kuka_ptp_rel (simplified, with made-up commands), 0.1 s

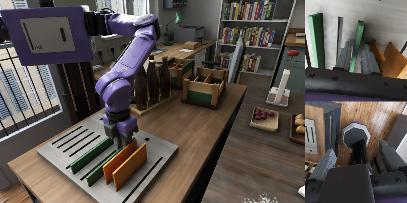R joints 156 53 56 108 -5 -125 111, 402 -240 412, 0 0 -100, -35 -94 0, 94. L joints 90 44 71 73 -60 -84 10, 593 305 45, 0 1 -100, 68 73 1, 24. Torso joints 836. Base. Camera 1026 356 446, -87 9 -48, 13 99 -4

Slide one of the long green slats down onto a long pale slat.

; hold
